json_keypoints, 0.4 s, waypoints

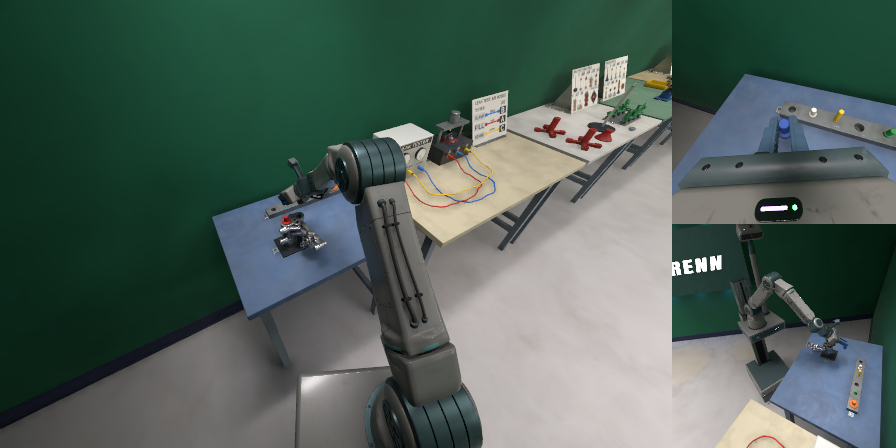R 736 284 963, 52 61 -60, 76 -65 0, 14. Camera 5 144 1526, 71 -5 -70, -7 -100 0
{"arm": {"points": [673.4, 210.3, 1034.9, 722.4, 294.9, 963.1, 748.6, 272.6, 963.1]}}

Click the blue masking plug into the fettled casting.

{"arm": {"points": [603.5, 163.2, 1066.5, 663.2, 239.4, 994.8, 677.6, 225.5, 994.7]}}
